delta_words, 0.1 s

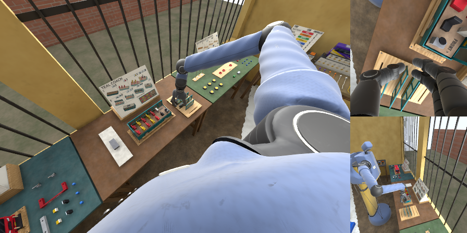R 25 777 626, -5 100 5, -91 -7 40, 15, tips 0 -19 176, 15 18 178, -15 18 178. Base. Head -27 57. Camera 918, 0 84 55, 100 0 0

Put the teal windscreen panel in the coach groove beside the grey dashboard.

R right 51 down 6 away 32 tipnear 1 cw 9 open 1t500501500i500500500m500499500 B500500500
